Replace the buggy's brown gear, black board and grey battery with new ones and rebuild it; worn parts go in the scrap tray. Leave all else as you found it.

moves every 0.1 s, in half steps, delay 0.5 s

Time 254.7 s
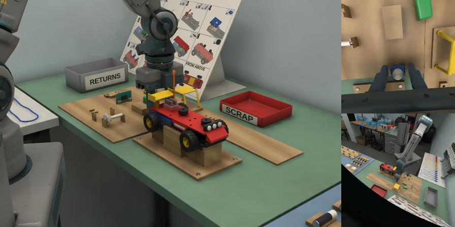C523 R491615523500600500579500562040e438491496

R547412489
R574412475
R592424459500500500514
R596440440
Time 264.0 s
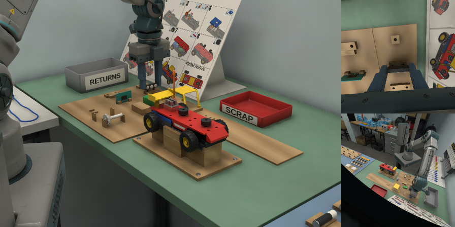C523 R483613574500600500579500562043e431509519

R500506500
hold
R502502500
R500498500
R500500500
hold
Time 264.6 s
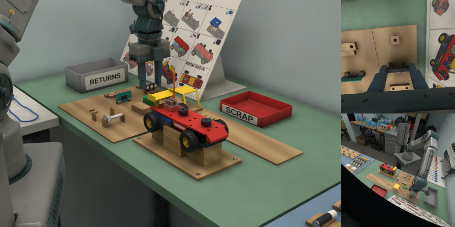C523 R482613575500600500579500562043e432510519

R500504500
R500504500
R500504500
R500504500
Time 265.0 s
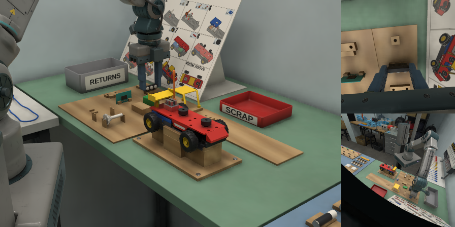C523 R482614575500600500579500562043e432510519

hold
R500506500
hold
hold
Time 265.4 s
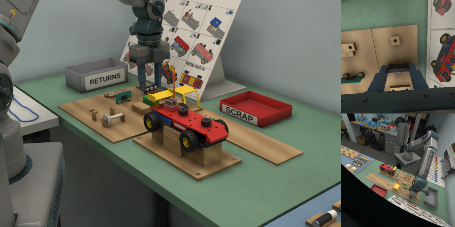C523 R482614575500600500579500562043e432510519

R500504500
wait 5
R500502500
hold
R500500500
hold
hold
hold
hold
R500502500
R500504500
hold
hold
R500500500
hold
hold
hold
R500500500500500500511
hold
hold
hold
R500494500
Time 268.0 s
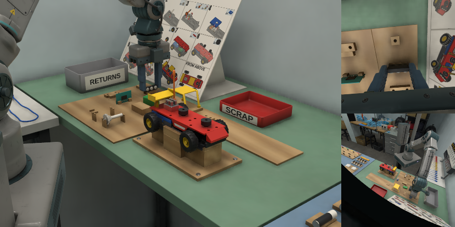C523 R482614575500600500579500562043e432510519

R500482500
R494466491500502500500
R478454472500506500500
R463450448500514500500
R450450424500528500500
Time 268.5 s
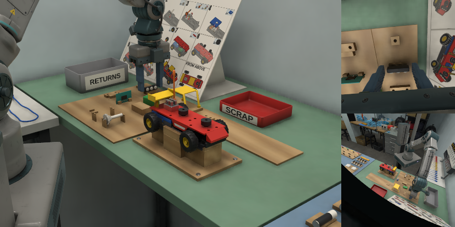C523 R482614575500600500579500562054e432510519

R449454406500542500473
R452458393500548500500
R461464387498548500500
R474466383498548500500
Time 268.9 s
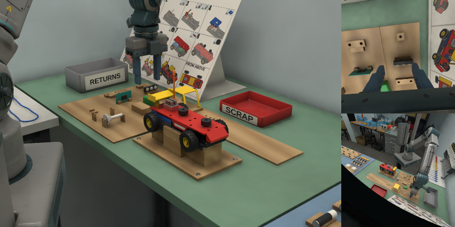C523 R481608572500600500580500560054e429505516

R489468382498548500500
R502470379498548500500
R517474382498548500500
R534476385498548500500
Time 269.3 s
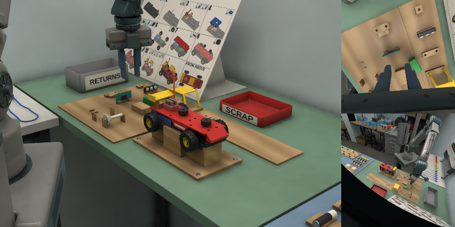C523 R469597550500600501594500533027e419490501

R551480390498548500500
R567484395498548500500
R579488405498548500500
R587492415498548500500
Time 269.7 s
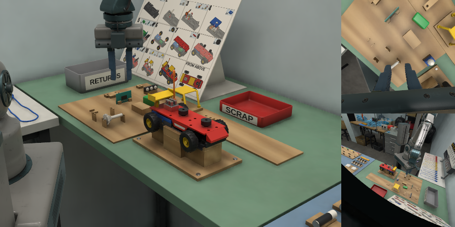C523 R467591529500600501600500503027e415480482

R593500424498546498500
R593510436498540498500
R582520453500528498500
R556526472500514500500
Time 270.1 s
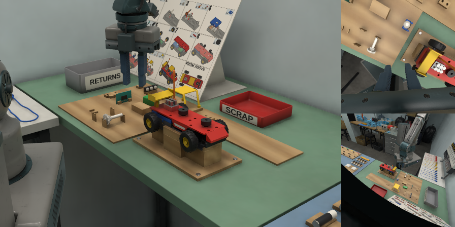C523 R479587503500600501593501464027e418476468

R530524486
R511512496
R504504497500500498500
R500500500
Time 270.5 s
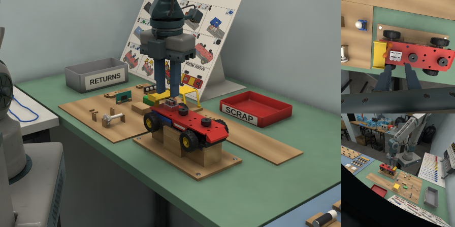C523 R499588488500600500578500437027e425479476

hold
R500502500
R500510500
R498518500
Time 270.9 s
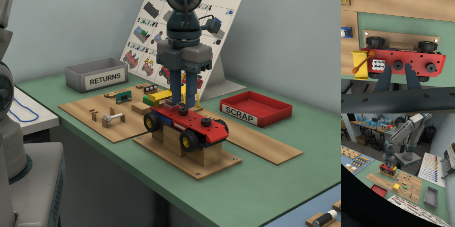C523 R505591485500600500575500434027e432483483

R500522500
R500518500
R500512502
R500506500500500500473
